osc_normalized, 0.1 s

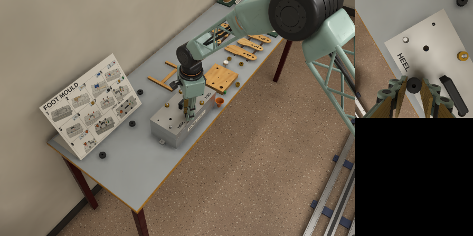R 884 -169 150, 0 0 -100, 79 -61 0, 30. Base. Camera 428 548 1187, 36 -50 -79, -81 -59 1

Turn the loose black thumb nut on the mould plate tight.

[0.000, 0.000, 0.000, 0.000, 0.000, -0.252, 0.77, 0.000, 0.000, 0.000]
